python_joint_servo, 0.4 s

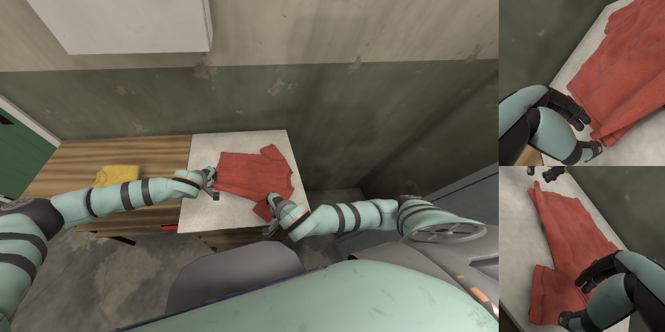R joints 20 50 -68 141 31 -111 117, 278 -152 55, 3 0 -100, 100 0 3, 35, tips 13 15 104, 18 63 105, 3 63 105. L joints 57 39 -80 109 41 -74 94, 432 37 55, 5 -2 -100, -92 40 -5, 23, tips 12 -21 104, 17 -57 105, 4 -57 105. Torso joints 324. Base. Head -14 52. Camera 91 -19 623, 56 -15 -82, -24 -97 1
right.servo_j([0.357, 0.871, -1.182, 2.456, 0.533, -1.930, 2.042])
right.gripper.move(0.035)
right.move_thumb(0.013, 0.015, 0.104)
right.move_index(0.018, 0.063, 0.105)
right.move_middle(0.003, 0.063, 0.105)
left.servo_j([0.993, 0.677, -1.396, 1.902, 0.717, -1.289, 1.633])
left.gripper.move(0.023)
left.move_thumb(0.012, -0.021, 0.104)
left.move_index(0.017, -0.057, 0.105)
left.move_middle(0.004, -0.057, 0.105)
torso.move(0.324)
base.move(0.000, 0.000, 0.000)
head.move(-0.243, 0.908)

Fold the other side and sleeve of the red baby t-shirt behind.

right.servo_j([0.255, 0.649, -1.089, 2.385, 0.585, -2.258, 2.226])
left.servo_j([0.981, 0.669, -1.398, 1.918, 0.698, -1.311, 1.653])
left.move_index(0.017, -0.058, 0.105)
left.move_middle(0.004, -0.058, 0.105)
head.move(-0.243, 0.907)
